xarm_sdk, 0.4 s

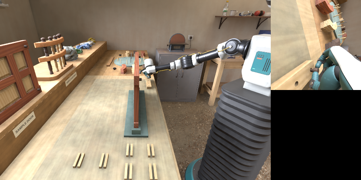R 183 -815 47, -46 2 -89, -5 -100 1, 2, tips 18 34 105, 18 59 107, 6 44 64, -10 41 57, -21 40 52. Base. Camera 1033 293 598, -48 -76 -44, -85 53 1
arm.set_servo_cartesian([182.8, -814.7, 46.7, 179.6, 27.5, -3.2])
arm.set_gripper_position(22)
arm.move_thumb(17.7, 34.2, 105.3)
arm.move_index(18.3, 59.3, 107.0)
arm.move_middle(6.2, 44.1, 64.1)
arm.move_ring(-9.8, 41.5, 57.4)
arm.move_little(-21.5, 40.2, 52.2)
base.move(0.0, 0.0, 0.0)

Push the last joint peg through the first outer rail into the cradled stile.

arm.set_servo_cartesian([182.1, -814.2, 70.2, 179.6, 27.5, -3.2])
arm.set_gripper_position(3)
arm.move_thumb(17.7, 35.1, 105.4)
arm.move_index(18.2, 56.2, 106.4)
arm.move_middle(6.3, 44.6, 66.3)
arm.move_ring(-9.8, 41.5, 59.4)
arm.move_little(-21.5, 40.2, 54.2)
base.move(-0.1, 0.1, 0.0)
